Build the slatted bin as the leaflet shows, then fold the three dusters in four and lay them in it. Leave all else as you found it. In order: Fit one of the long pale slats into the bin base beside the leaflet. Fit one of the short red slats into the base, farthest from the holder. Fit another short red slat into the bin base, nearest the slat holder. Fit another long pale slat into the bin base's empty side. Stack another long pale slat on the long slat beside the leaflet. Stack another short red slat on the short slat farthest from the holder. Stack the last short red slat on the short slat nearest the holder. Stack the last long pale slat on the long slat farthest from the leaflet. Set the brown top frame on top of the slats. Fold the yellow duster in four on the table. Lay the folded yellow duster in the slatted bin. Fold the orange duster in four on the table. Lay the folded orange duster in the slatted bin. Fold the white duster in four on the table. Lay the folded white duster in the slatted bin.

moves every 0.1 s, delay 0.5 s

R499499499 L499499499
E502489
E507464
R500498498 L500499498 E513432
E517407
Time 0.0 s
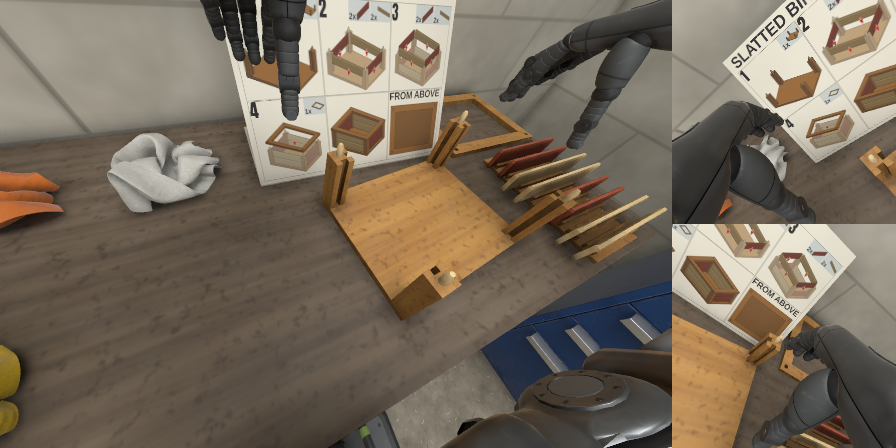C555 R576535329500600500464500593096t515488623i521606624m504606625r487607622l472604602e629539269 L486529317500600500536500407096t515512623i521394624m504394625r487393622l472396602e426499258 E477537

E518400
E515418
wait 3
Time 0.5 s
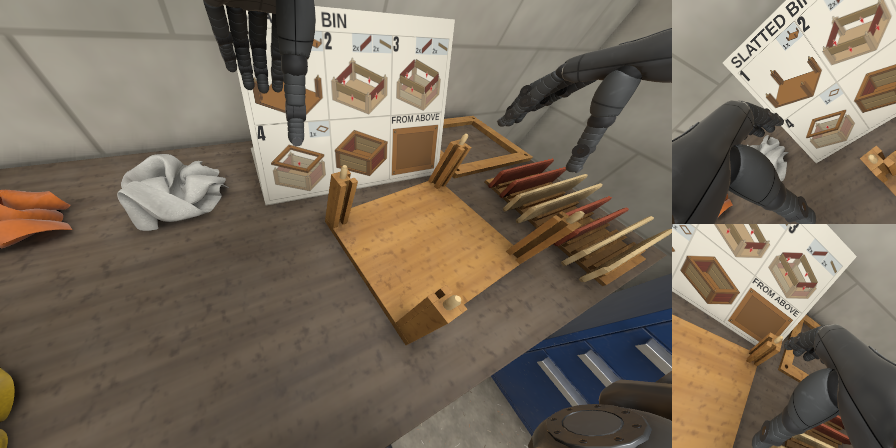C547 R579538324500600500467500594096t515488623i521606624m504606625r487607622l472604602e630542263 L489532315500600500533500406096t515512623i521394624m504394625r487393622l472396602e427501258 E479528

hold
hold
hold
hold
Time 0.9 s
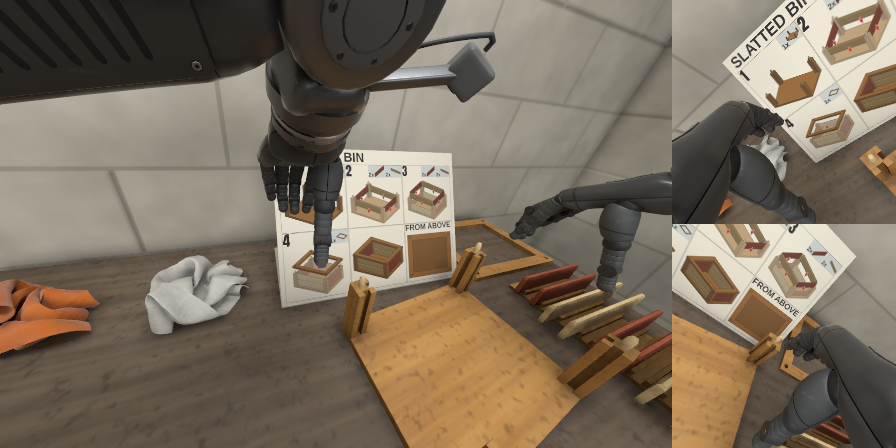C529 R585544317500600500472500596096t515488623i521606624m504606625r487607622l472604602e633548253 L495538313500600500528500404096t515512623i521394624m504394625r487393622l472396602e429507259 E483510

E505502
E525511
E557526
E592543
E619556
E632562
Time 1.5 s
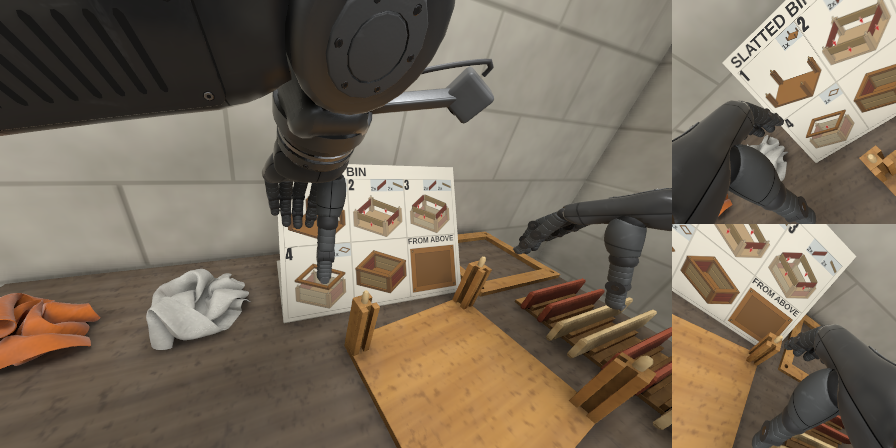C528 R586544316500600500473500596096t515488623i521606624m504606625r487607622l472604602e633548252 L495538313500600500527500404096t515512623i521394624m504394625r487393622l472396602e430507259 E483509

E628560
E608551
E575535
hold
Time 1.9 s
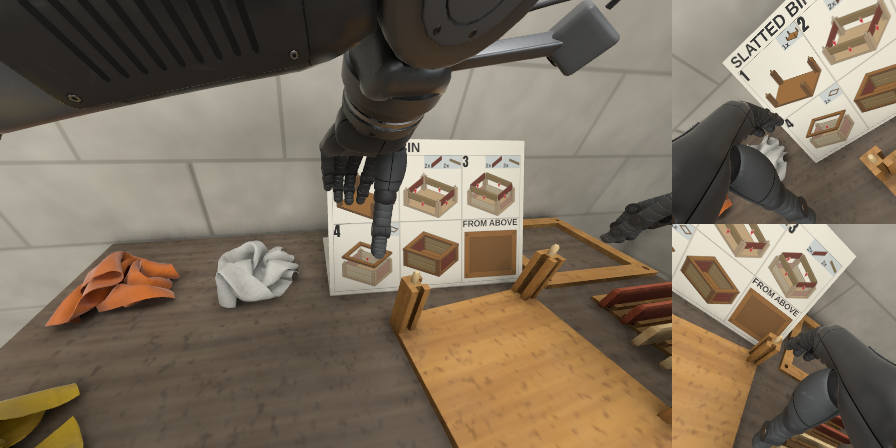C537 R607541289500600500501500600096t515488623i521606624m504606625r487607622l472604602e634545214 L519535311500600500499500400096t515512623i521394624m504394625r487393622l472396602e441504279 E500517

hold
hold
hold
hold
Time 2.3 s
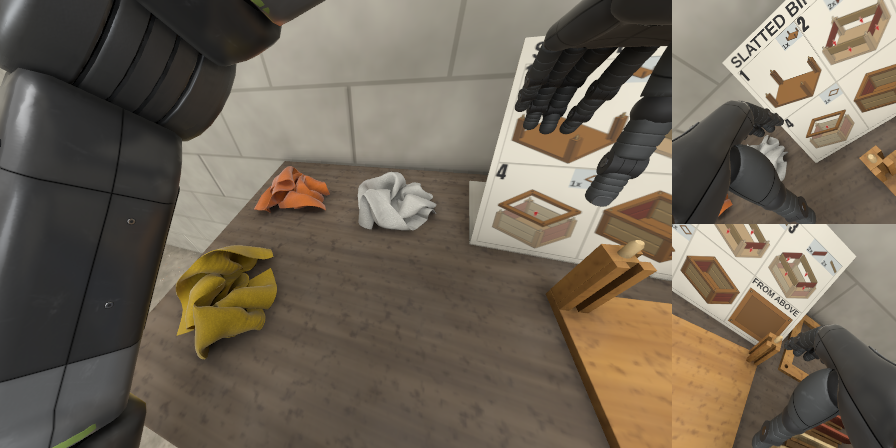C547 R623537236500600500545500589096t515488623i521606624m504606625r487607622l472604602e615541157 L554531295500600500455500411096t515512623i521394624m504394625r487393622l472396602e470501300 E528530

hold
hold
E492500
E473501
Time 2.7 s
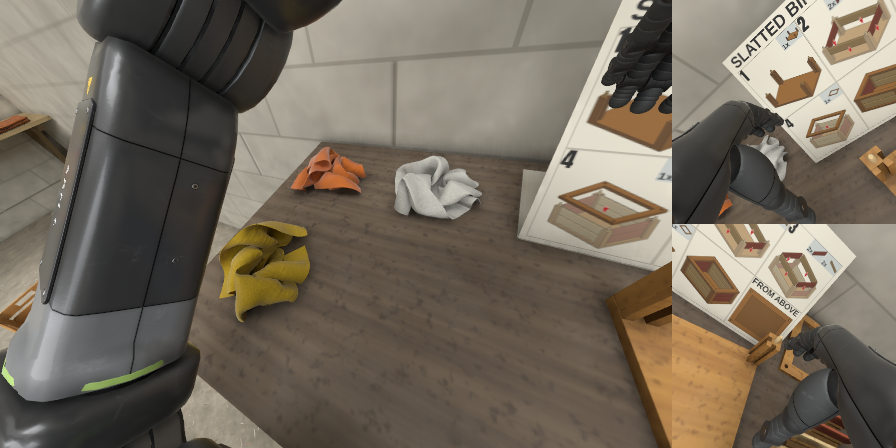C548 R624537229500600500551500586096t515488623i521606624m504606625r487607622l472604602e610541151 L558531292500600500450500414096t515512623i521394624m504394625r487393622l472396602e475500302 E532531

E444503
E411504
E381506
E357507
E341508
E335508
E339507
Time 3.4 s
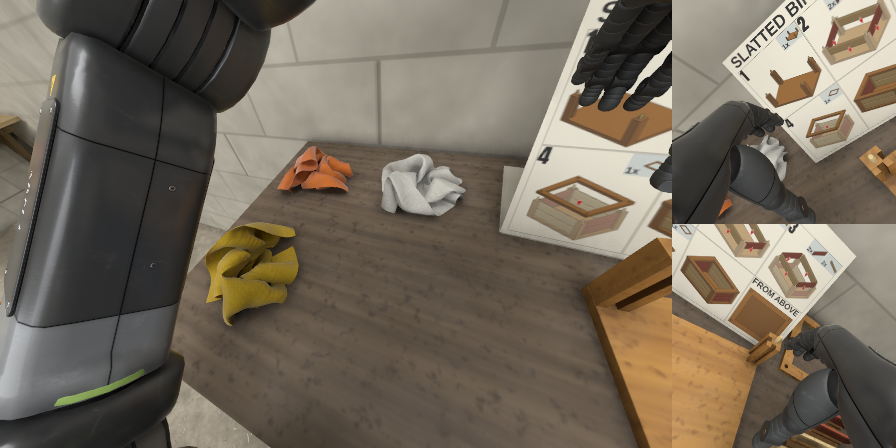C549 R623537245500600500540500592096t515488623i521606624m504606625r487607622l472604602e619540165 L550531299500600500461500408096t515512623i521394624m504394625r487393622l472396602e466500299 E524532

E351507
E372506
E400505
E434503
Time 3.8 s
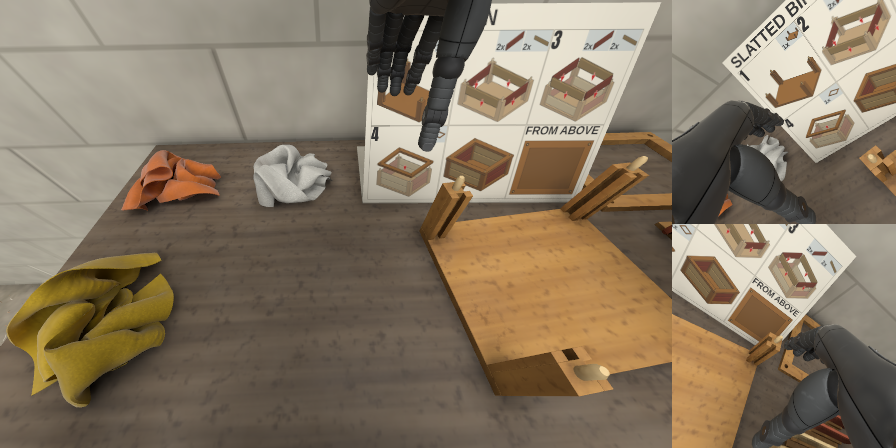C553 R596536308500600500485500599096t515488623i521606624m504606625r487607622l472604602e634540239 L505530316500600500515500401096t515512623i521394624m504394625r487393622l472396602e434499272 E491533

hold
hold
hold
hold
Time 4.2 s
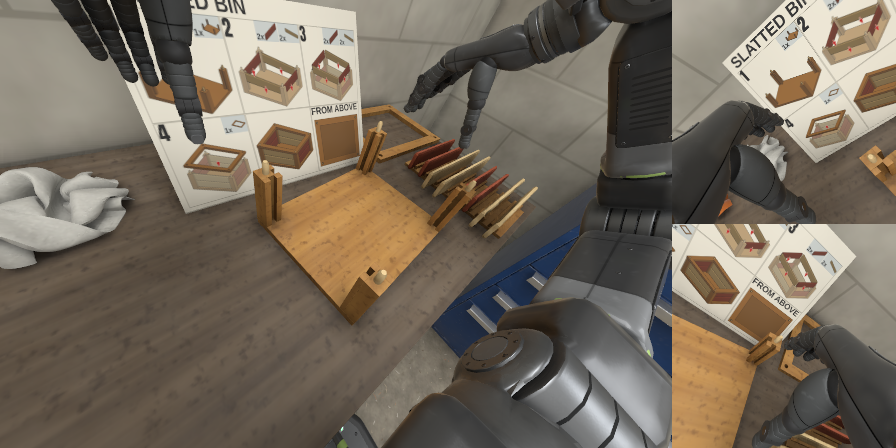C548 R535538350500600500432500574096t515488623i521606624m504606625r487607622l472604602e606542314 L456532306500600500568500426096t515512623i521394624m504394625r487393622l472396602e421501229 E455535

hold
hold
hold
R501495498 L501495498e499503504
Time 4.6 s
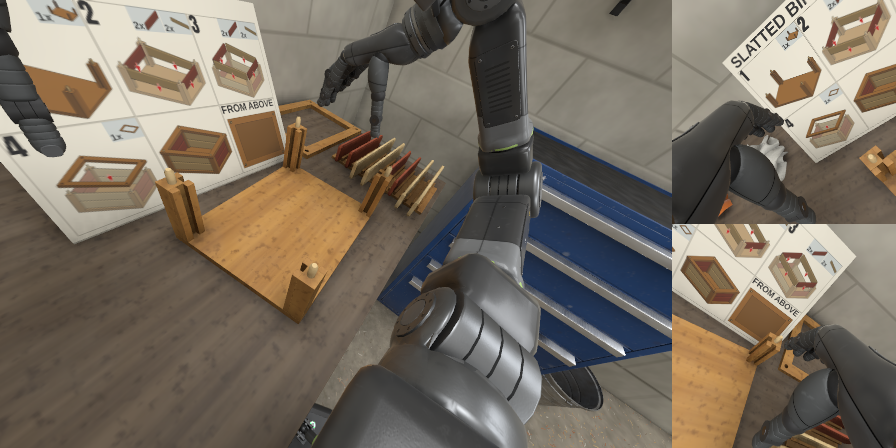C546 R514538355500600500421500561096t515488623i521606624m504606625r487607622l472604602e590542331 L444532298500600500579500439096t515512623i521394624m504394625r487393622l472396602e423502216 E446536

R502487497501500501500e505487496 L502487497501500501500e498503507
R502478497e509474493 L503477496e500499508
R502470496e512463490 L503470496e503494508
R502468497e512455488 L502468497e505492508
R500470499e512456488 L500471499500500500500e506491507
R499475500e511462489 L499477500e506490505
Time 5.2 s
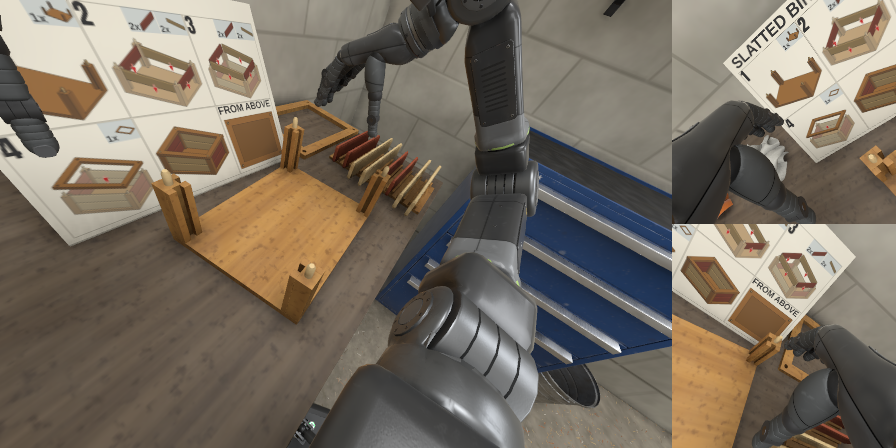C545 R513538355500600500421500561096t515488623i521606624m504606625r487607622l472604602e590542332 L443532298500600500579500439096t515512623i521394624m504394625r487393622l472396602e421504217 E446536

R499480500e509467491 L499481500e505491504
R499480499e509467491 L498481499e505491503
R499479499e508466491 L499479499e506492504
R499481499e507467492 L499481499e506494505
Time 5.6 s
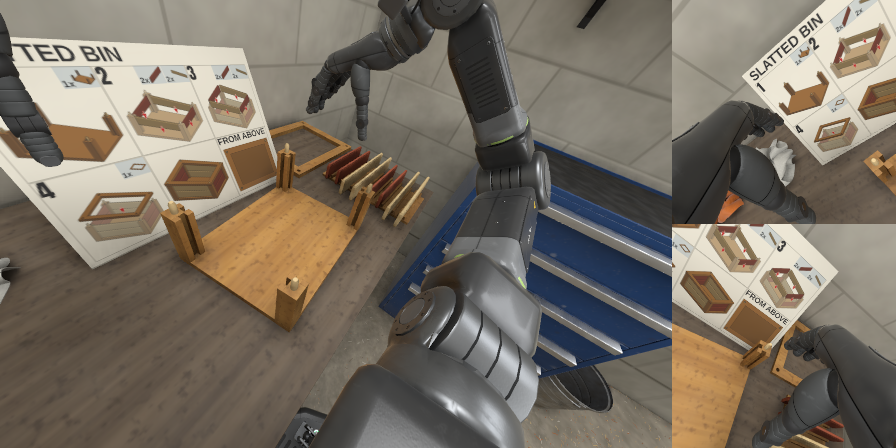C544 R506539360499600501420499560096t515488623i521606624m504606625r487607622l472604602e586538334 L436533302499600501580501440096t515512623i521394624m504394625r487393622l472396602e416513224 E446536

R498485500500500500500e506470493 L499486500500500499500e505498506
Re506477495 L498493501e504504507
R498498500500500499500 L497499500e502508507
L499501499e502506506
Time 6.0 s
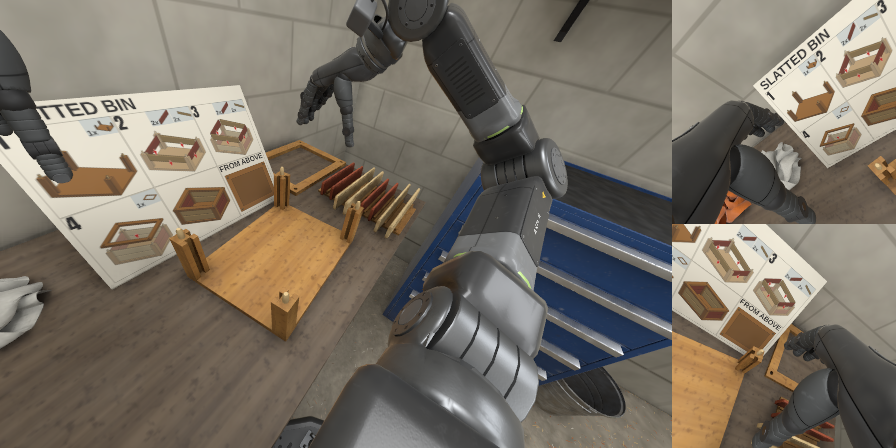C542 R499542365499600500420499559096t515488623i521606624m504606625r487607622l472604602e584534334 L429536306499600501580501441096t515512623i521394624m504394625r487393622l472396602e412520229 E446536

R499499499500500500500 L500500499499500500500
hold
hold
L501498497
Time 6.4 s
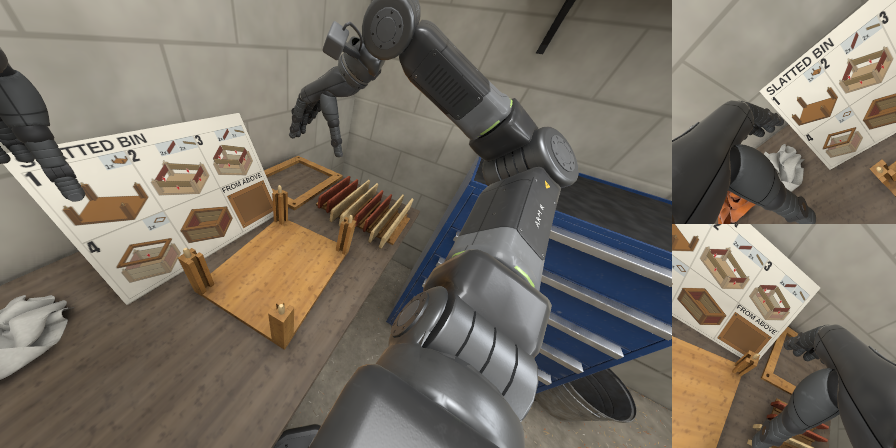C541 R493547368500600500419500559096t515488623i521606624m504606625r487607622l472604602e581533336 L424541310500600500581500441096t515512623i521394624m504394625r487393622l472396602e409530234 E445536

B495497505
B486490513
B476482523
B467476531
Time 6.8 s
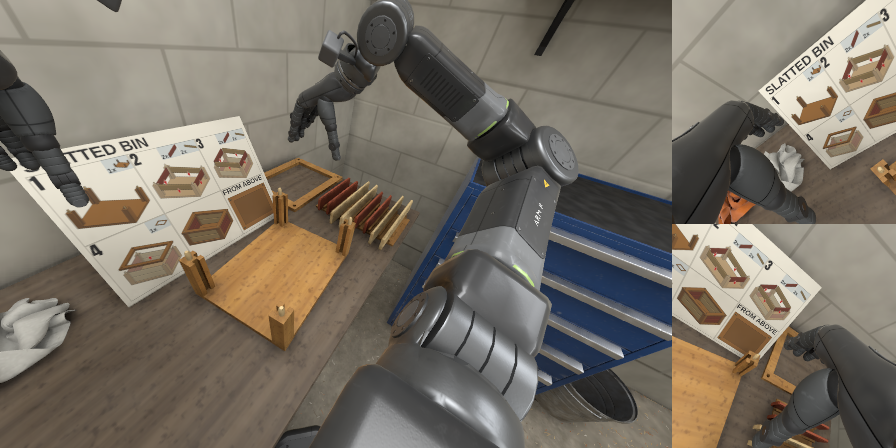C541 R493547368500600500419500559096t515488623i521606624m504606625r487607622l472604602e581532335 L424541310500600499581499441096t515512623i521394624m504394625r487393622l472396602e410531234 E446536

B459470539
B452465545
B448460550
B446459552
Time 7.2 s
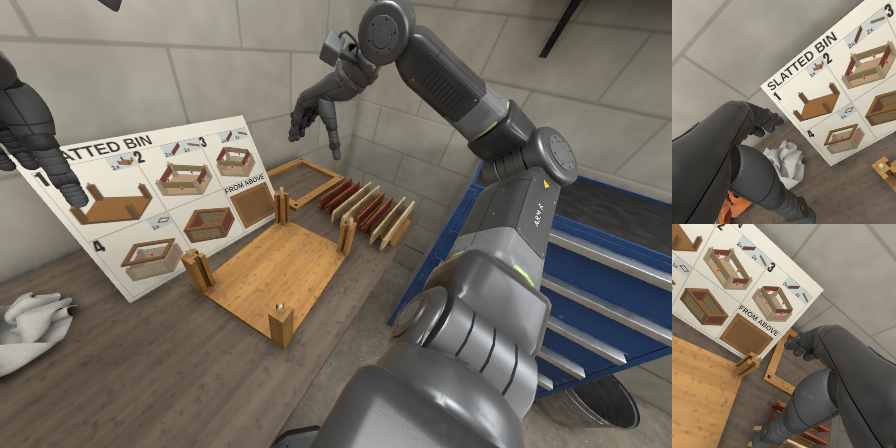C541 R494547368500600500419500559096t515488623i521606624m504606625r487607622l472604602e583533336 L425542310501600499581499441096t515512623i521394624m504394625r487393622l472396602e412530235 E446536

B446459552
B447459551
B451462548
B456466543
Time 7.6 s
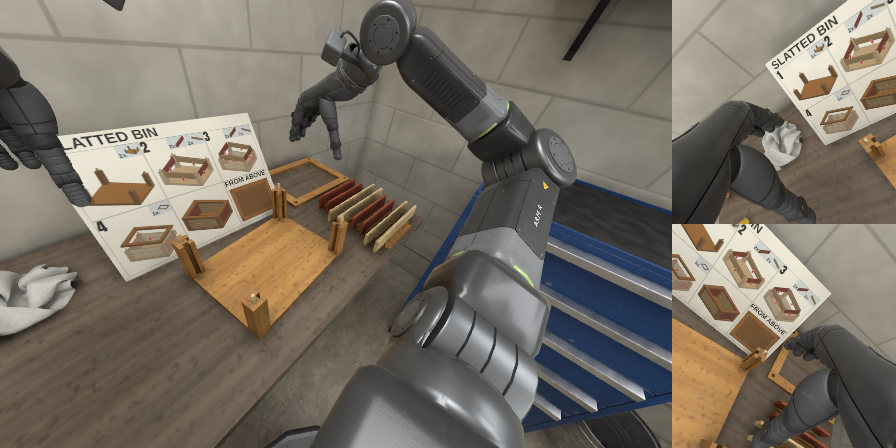C541 R494547368500600500419500559096t515488623i521606624m504606625r487607622l472604602e582533336 L425541310500600500581500441096t515512623i521394624m504394625r487393622l472396602e410530235 E446536

R498499499 B462472537
B470478529
B479485520
B488492511
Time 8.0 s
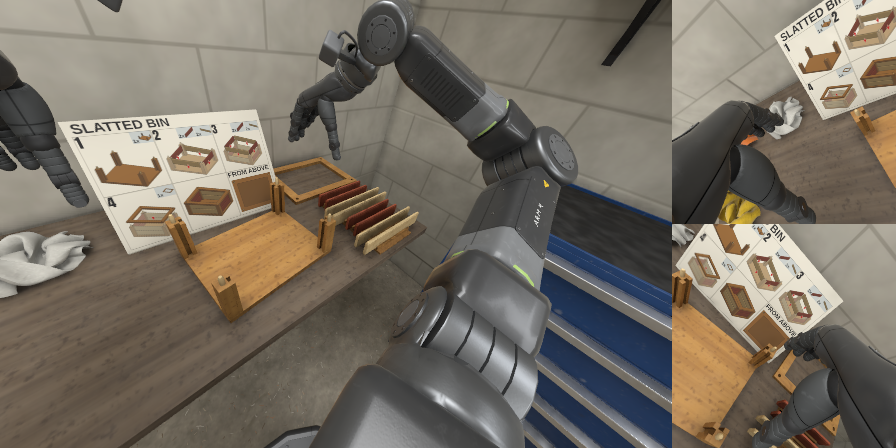C541 R493547369500600500419500559096t515488623i521606624m504606625r487607622l472604602e580532336 L424541310500600500581500441096t515512623i521394624m504394625r487393622l472396602e409531235 E446536

hold
hold
hold
hold
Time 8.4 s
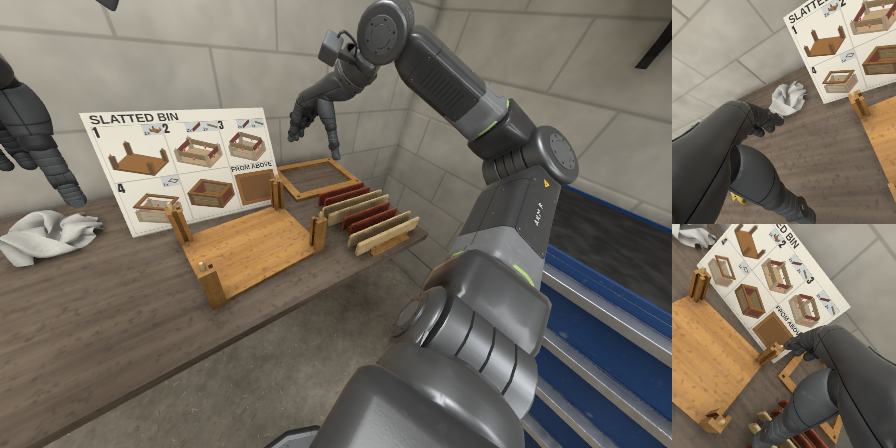C541 R493547368500600500419500559096t515488623i521606624m504606625r487607622l472604602e580532336 L424541309500600500581500441096t515512623i521394624m504394625r487393622l472396602e408531234 E445536

hold
hold
hold
hold
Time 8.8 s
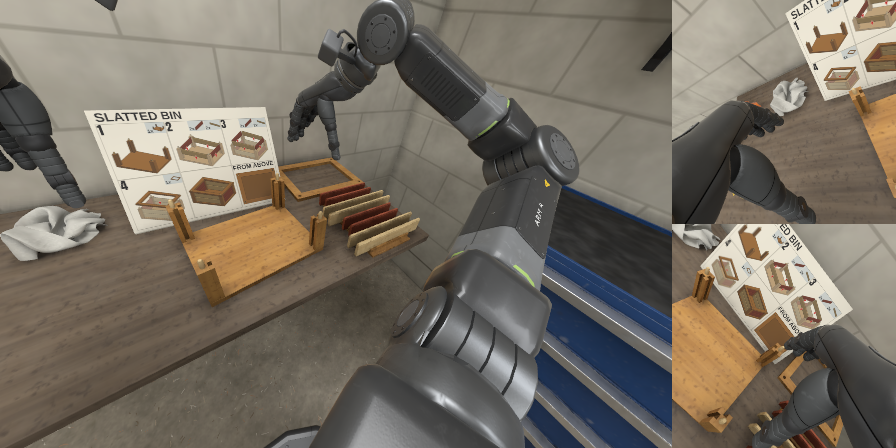C541 R493547368500600500419500559096t515488623i521606624m504606625r487607622l472604602e581532335 L424541309501600500581499441096t515512623i521394624m504394625r487393622l472396602e410531234 E446536

hold
hold
R501499499 L500499498
R506502499500501500500t500506501i500494501m500494500r500494500l500496502 L498501497501504500500
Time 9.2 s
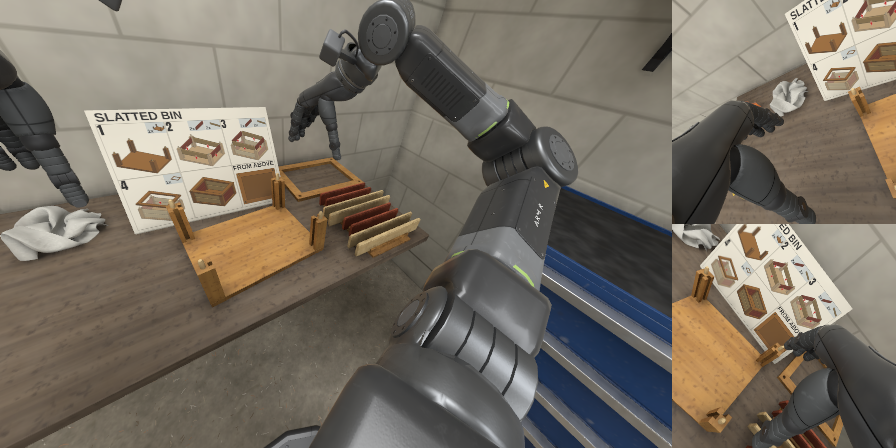C541 R493547368500600500419500559096t515488623i521606624m504606625r487607622l472604602e581533335 L424541310500600499581500441096t515512623i521394624m504394625r487393622l472396602e409531234 E446536

R513505500500502500500t500511501i500489501m500488500r500488500l500491504 L495503496502508501500e490502489
R520510500500504500500t500511501i500488501m500488500r500488500 L491506495504512501500e484502481
R525513501500504500500t500512500i500488500m500488500r500488500 L488508495505516501500e480504475
R527515501500504500500t500512500i500489500m500488500r500488500l501495503e473581522 L487509494505518500500e479506472
R528517502500505499500t500512500i500489500m500488500r500488500l501490503e473570514 L487511494504519500500e480512474
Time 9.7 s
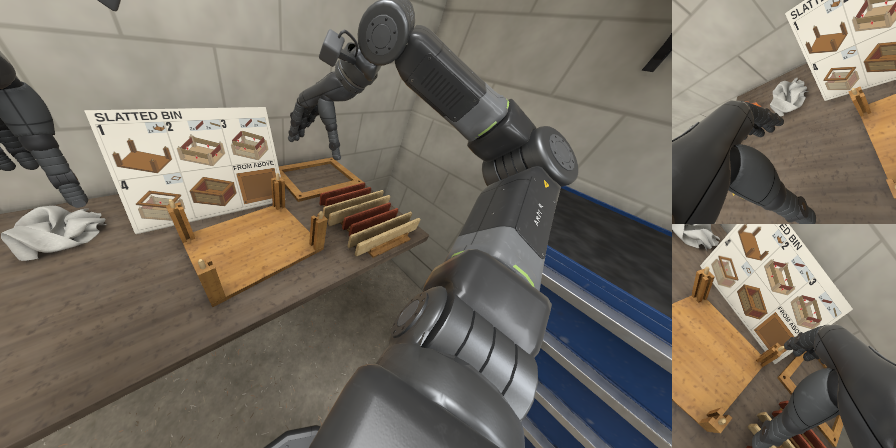C541 R493547368500600500419500559096t515488623i521605624m504606625r487606622l472604602e581534336 L424541310500600499581500441096t515512623i521394624m504394625r487393622l472396602e409531234 E446536

R531517502500506499500t500512500i500489500m500488500r500488500l501485503e487549501 L486509494505518500500e482517477
R532516501500506499500t500511500i500489500m500488500r500488500l500485501e498537494 L487510493505519501500
R532515502500506499500t500510500i500488500m500488500r500488500l500488500e504529490 L487509493505519501500e485528483
R531515502500505499500t500509500i500492500m500489500r500493500l500490500e509523488 L488509494505518501500
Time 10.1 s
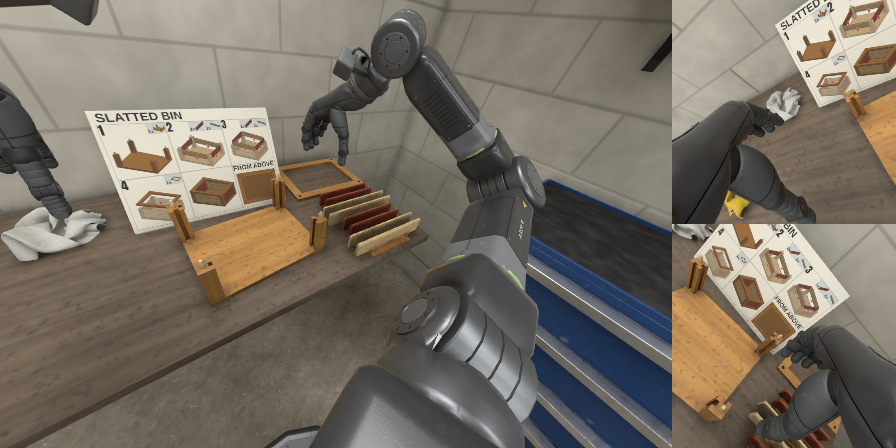C541 R501552369499600500422499563072t515503624i521589626m504591625r488591622l472595606e576559343 L420544309499600505568504427096t515512623i521394624m504394625r487393622l472396602e401533225 E446536

R531516502500505499500t500508500i500494500m500495500r500495500l500496500e514520485 L486511495505518500500
R530516502500505499500t500503500i500496500m500497500r500497500l500495500e516517483 L486510495505518500500
R530515502500505499500t500503500r500497500e516517482 L486510494505518501500
R530515502500505499500t500505499i500496499m500497499e514517482 L486510494505518501500
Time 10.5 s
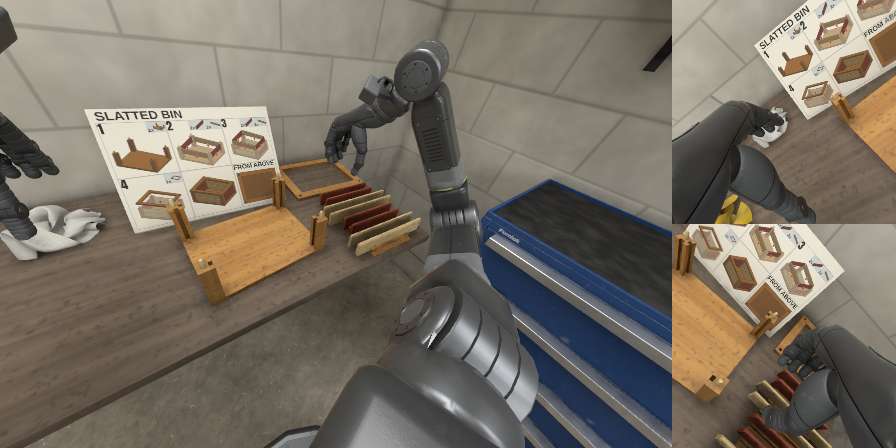C541 R513559370499600500427499569043t515517624i521575626m504575625r488575622l473578609e574575341 L415549307500599511548509413096t515512623i521394624m504394625r487393622l472396602e395541216 E446536

R530516502500506499500t500502500i500500499m500499500e515516481 L486511494505519501500
R529516502500506499500i500501500e517513479 L486510494505519500500
R529516502500505499500e519511477 L487510494505519501500
R529515502501505500500e519509476 L486509494505518501500
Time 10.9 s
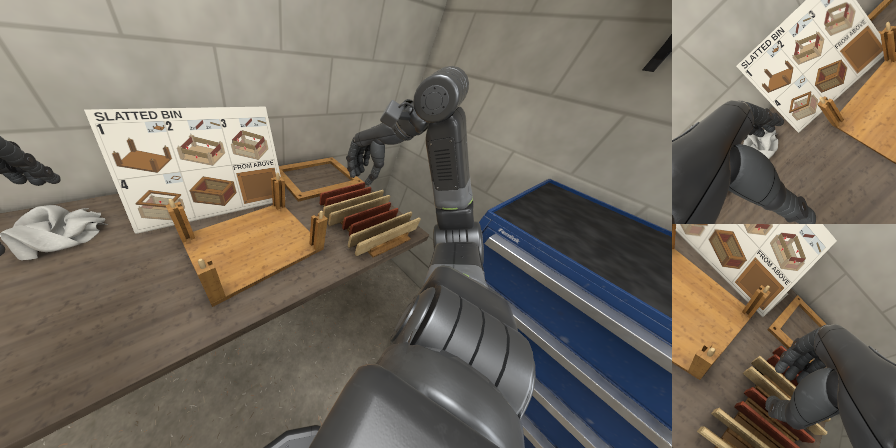C541 R524565371499600500432500573027t515525625i521568626m504567625r488568622l473571609e578582337 L410552306503599516527515405096t515512623i521394624m504394625r487393622l472396602e391548211 E446536

R528517501501505500500e520509474 L486510494505518501500
R526519501500504500500e521507472 L486510495505518501500
R522523500500503500500e521505469 L486511495505519501500
R517526499500502500500e521504467 L486510495505519501500
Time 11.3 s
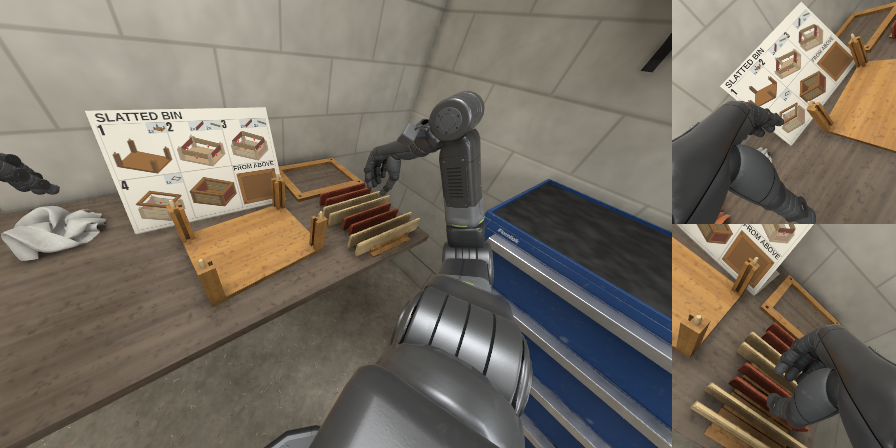C541 R537572373500600500438500579024t515528624i521566625m504566625r488567622l473569609e585589327 L404557304507597522499522402096t515512623i521394624m504394625r487393622l472396602e389559204 E446536

R513530498e518505467 L486511494504519501500
R509530497e511509472 L487510495504518501500
R506525498 L489508496504515501500
R504519498 L491506497503511500500
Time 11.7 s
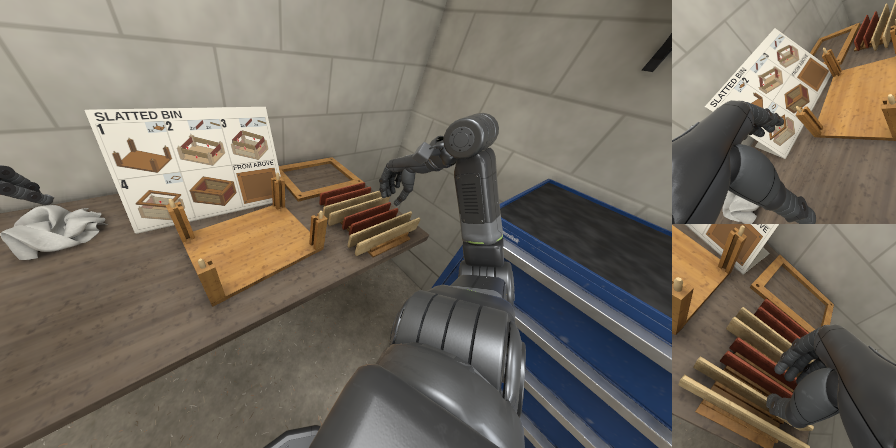C541 R548580374500600500443500582024t515527624i521567625m504566625r488567622l473569609e593592316 L399561303512596526475529408096t515512623i521394624m504394625r487393622l472396602e389565204 E446536

R502510499 L495502498502506500500
hold
hold
hold
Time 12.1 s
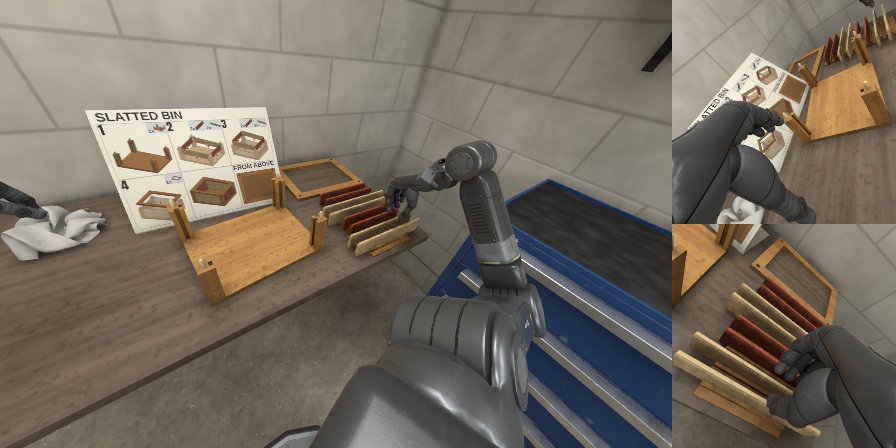C541 R552592374500600500444500583024t515527624i521567625m504566625r488567622l473569609e598595305 L394566301518594528452534419096t515512623i521394624m504394625r487393622l472396602e390568207 E446536

hold
hold
R500497498 L500498498
hold
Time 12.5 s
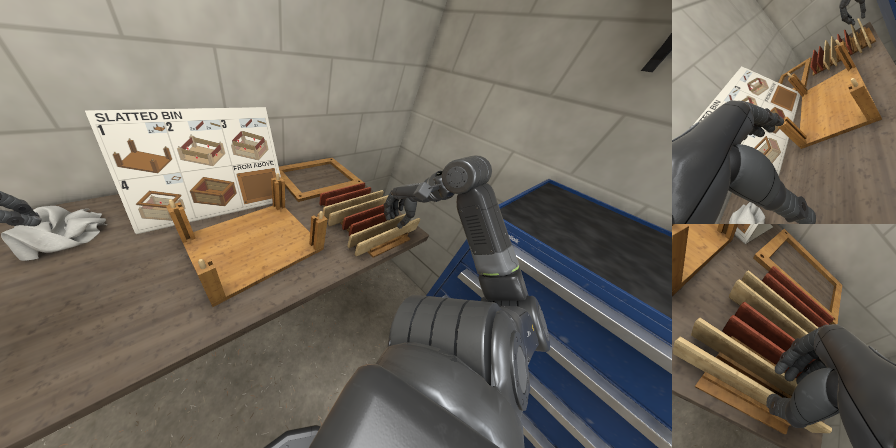C541 R553596374500600500444500583024t515527624i521567625m504566625r488567622l473569609e598597303 L392567301520593529446535423096t515512623i521394624m504394625r487393622l472396602e391568208 E446536

hold
L500499498
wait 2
R500502499t500503500i500499500m500499500r500498500l500498500
R500507499t501509498i500496499m500498499
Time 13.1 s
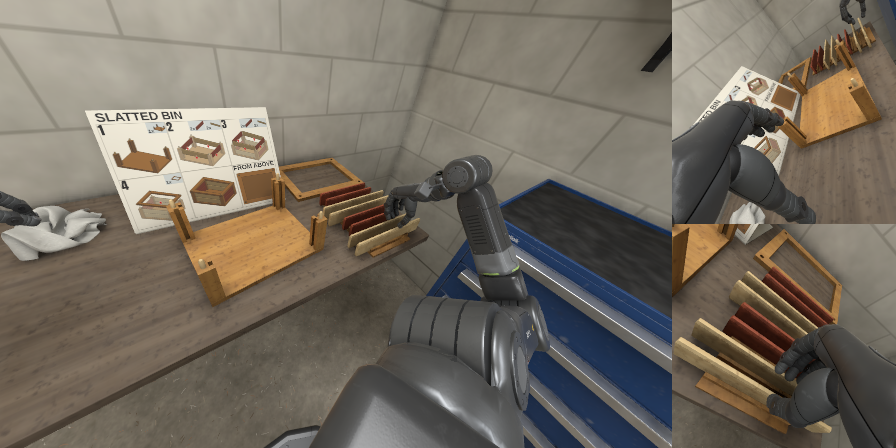C541 R553595373500600500444500583024t515527624i521567625m504566625r488567622l473569609e598596303 L392567301520594529446535423096t515512623i521394624m504394625r487393622l472396602e391568208 E446536

R500514499500501500500t500503500i500498500m500499500
R500518499t500499500
R500520499
R500519499501500499500
R500516500
R500512499
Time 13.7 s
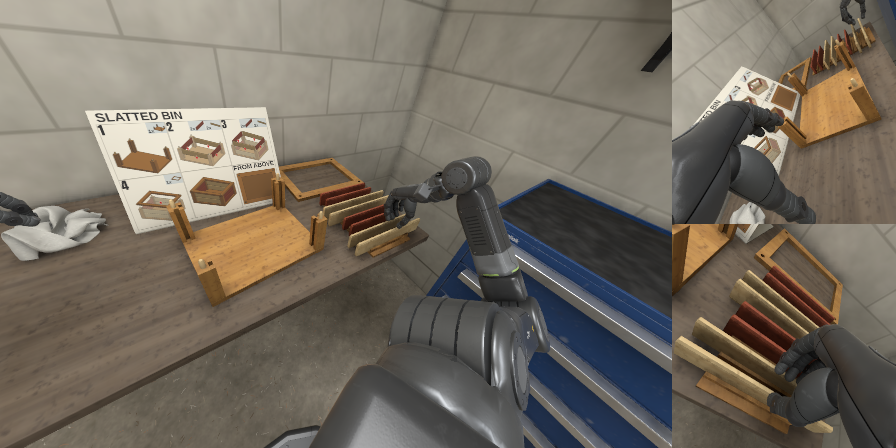C541 R553598373500600500444500583017t515532624i521564625m504565625r488565622l472567609e598598302 L392567301520594529446535423096t515512623i521394624m504394625r487393622l472396602e391568207 E446536

hold
R501511499
hold
Rm500503502
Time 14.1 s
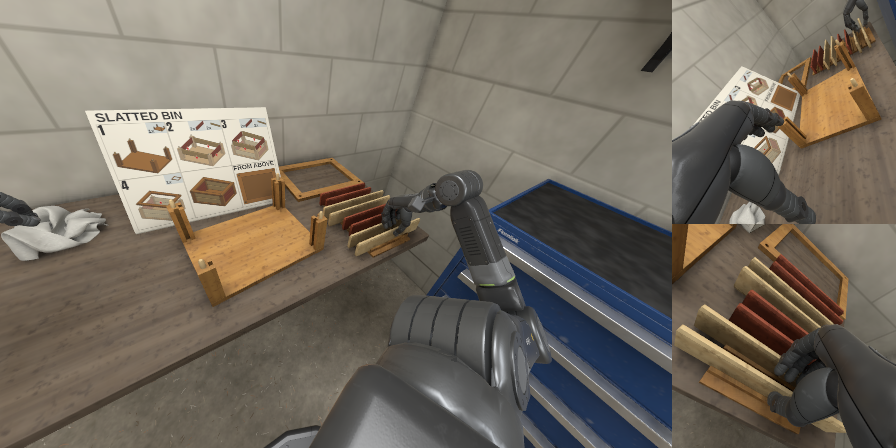C541 R553605374500600501445499583019t515530624i521565625m504564625r488565622l472567609e597601298 L392567301520594529446535423096t515512623i521394624m504394625r487393622l472396602e391568208 E446536

Rm500503503
Rt500504500i500495500m500499502r500495500l500495500
hold
Rt500504500i500494500m500498501r500495500l500495500
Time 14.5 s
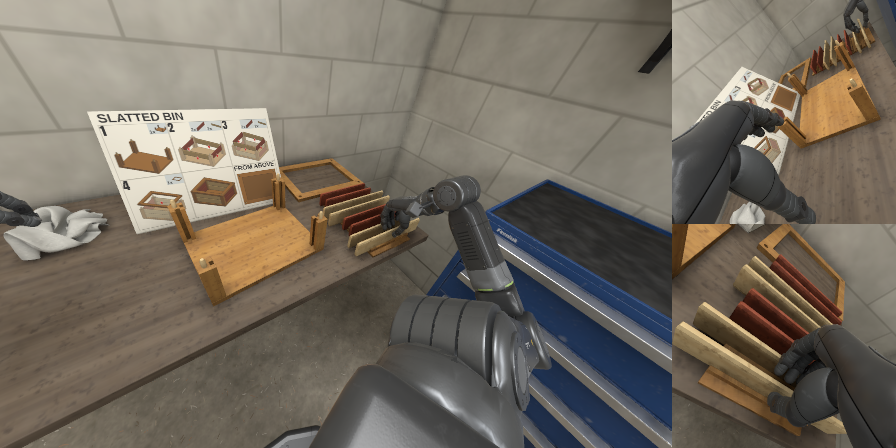C541 R553605375500600504445497583019t515530624i521565625m504562624r488565622l472567609e597602298 L392567301520594529446535423096t515512623i521394624m504394625r487393622l472396602e391568208 E446536

Rt500504500i500494500m500499502r500495500l500494500
Rt500504500i500494500m500499502r500495500l500494500
Rt500499500i500494500m500505502r500494500l500494500
Rt500503499m500506503r500494500l500495500
Rt501517495i499494497m500502501
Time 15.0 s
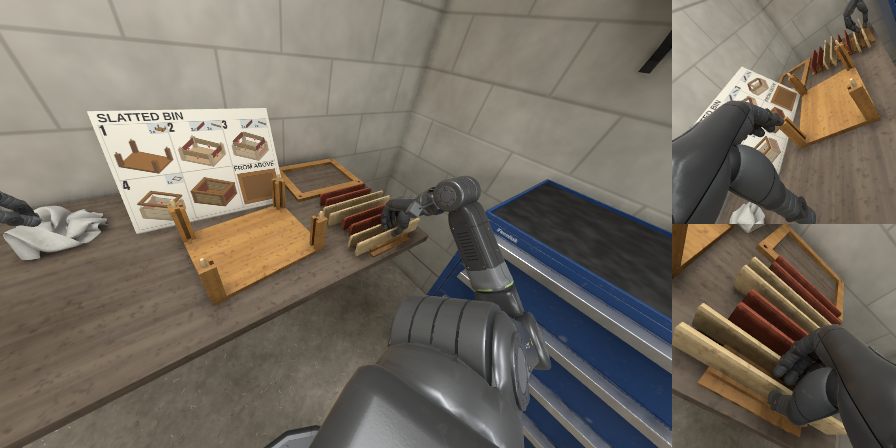C541 R553606375500600504445497583011t515533624i521560626m504558623r488560622l472562609e597602298 L392567301520593529446535423096t515512623i521394624m504394625r487393622l472396602e391568208 E446536

Rt503530488i499488493m500499500
Rt505538482i499483491m500496499r501495497
Rr501495497
Rt505537482r501494497
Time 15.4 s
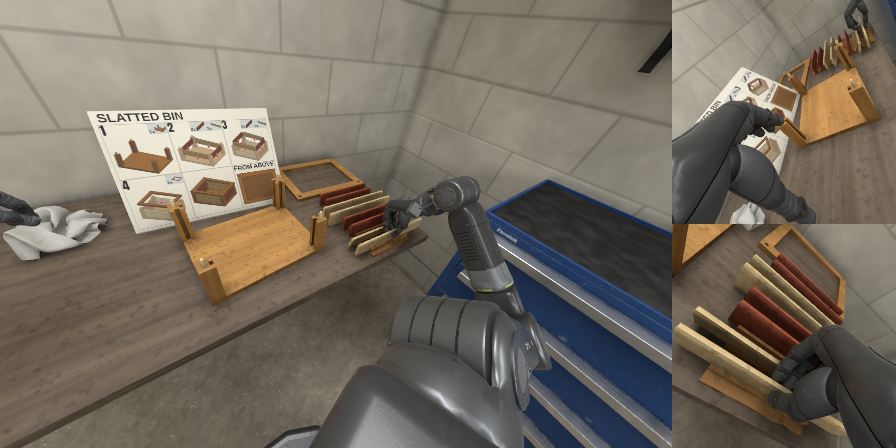C541 R553606375500600503445497583007t515531625i521554626m504552622r488554622l472555610e597602298 L392567301520593529446535423096t515512623i521394624m504394625r487393622l472396602e391568209 E446536

Rr501495498
hold
hold
R500506500
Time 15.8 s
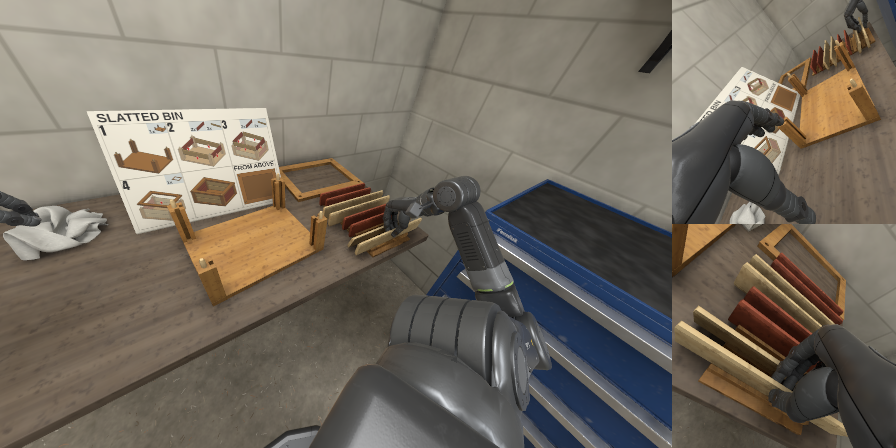C541 R553606375500600503445497583003t515534624i519552624m504552622r487552622l472553609e597602298 L392567301520594529446535423096t515512623i521394624m504394625r487393622l472396602e391568208 E446536

R500503500
R500499500
R500494500
R500489500
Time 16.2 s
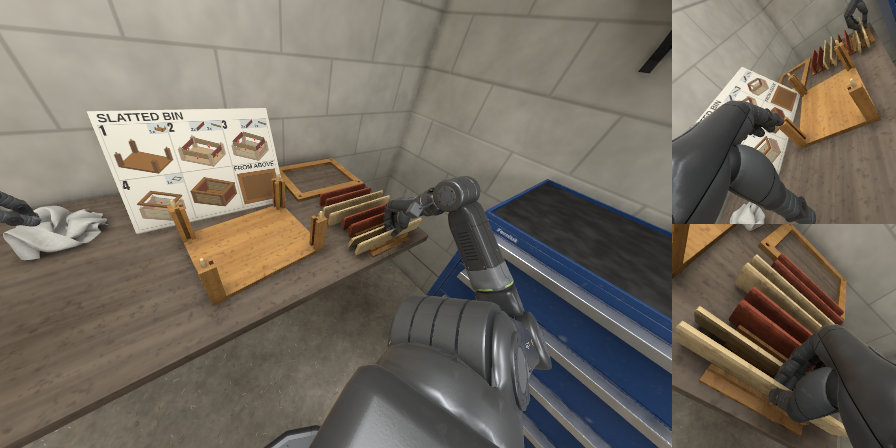C541 R553606375500600503445497583003t515534624i518552624m504552622r488552622l472553609e597602298 L392567301520594529446535423096t515512623i521394624m504394625r487393622l472396602e391568208 E446536

R500482499
R500475498t505535483m501494497r501494497
R499470498i502479490m501493496
R499467499t502531484i502476489r500498499
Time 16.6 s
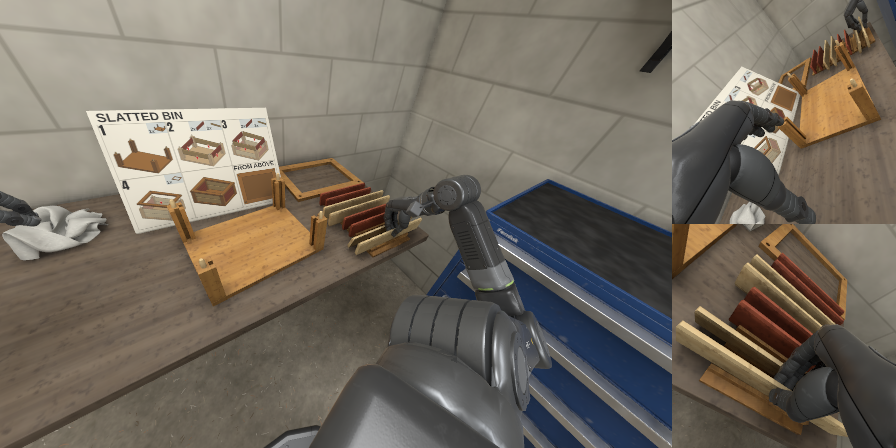C541 R553605374500600502444499583003t515535624i518552624m504553623r488553622l472553609e597601298 L392567301520594529446535423096t515512623i521394624m504394625r487393622l472396602e391568208 E446536

R500468499
R500474499
R500481499
R500488499t499532484m500492496
